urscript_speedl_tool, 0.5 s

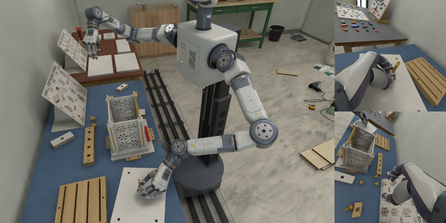R -411 507 1155, 0 100 0, -14 0 -99, 42, tips 15 18 124, 24 75 126, 6 75 125, -10 40 66, -22 40 59. L -117 779 480, -79 61 -1, -1 0 100, 11, tips 15 -36 123, 21 -61 125, 4 -63 125, -13 -57 121, -27 -60 109. Base. Camera 895, -1 63 78, 100 1 0

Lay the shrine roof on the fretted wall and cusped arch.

speedl(in_tool([0.000, 0.000, 0.000, 0.00, 0.00, 0.00]), a=5) # right
rq_move(143) # right
set_thumb([0.000, 0.000, 0.000]) # right
set_index([0.000, 0.000, 0.000]) # right
set_middle([0.000, 0.000, 0.000]) # right
set_ring([0.000, 0.000, 0.000]) # right
set_little([0.000, 0.000, 0.000]) # right
speedl(in_tool([-0.001, 0.000, 0.000, 0.00, 0.00, 0.00]), a=5) # left
rq_move(255) # left
set_thumb([0.000, 0.000, 0.000]) # left
set_index([0.000, 0.000, 0.000]) # left
set_middle([0.000, 0.000, 0.000]) # left
set_ring([0.000, 0.000, 0.000]) # left
set_little([0.000, 0.000, 0.000]) # left
set_base([-0.018, -0.055, 0.109])
